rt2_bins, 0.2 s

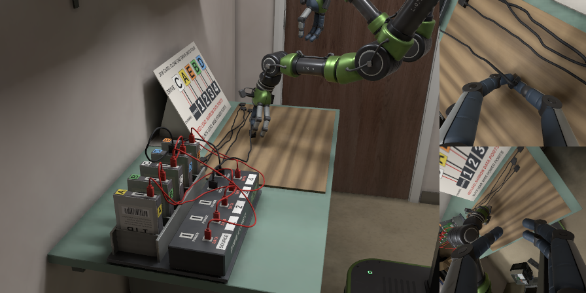R 471 -222 322, 27 27 -92, -52 -77 -38, 32, tips 0 -25 145, 12 24 146, -12 24 147. L 597 34 50, 9 44 -89, 51 -79 -34, 16, tips 0 8 145, 12 -7 142, -12 -42 147. Base. Camera 317 1487 690, 24 -87 -43, -97 -26 -2

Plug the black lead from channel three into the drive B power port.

0 128 128 128 128 128 128 190 128 128 128 128 128 128 128 128 128 124 141 155 118 128 132 254 128 128 128 128 128 128 128 128 128 128 128 128
